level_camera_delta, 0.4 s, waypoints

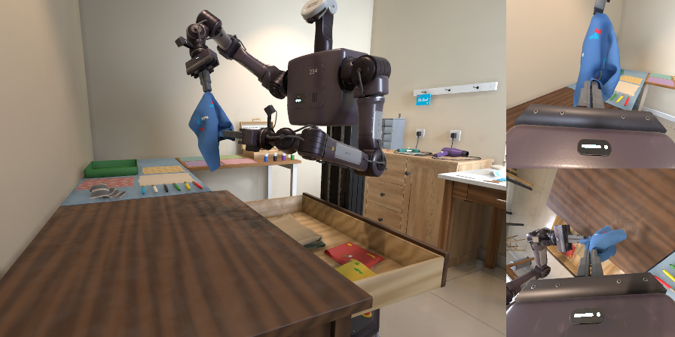R -157 -103 996, 22 90 -38, -84 38 40, 2. L -80 47 933, -87 -8 50, 49 7 87, 2. Base. Camera 451, 0 17 99, 100 0 0

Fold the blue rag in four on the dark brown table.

R492529518492498507498 L501485488484505473498 B500500500
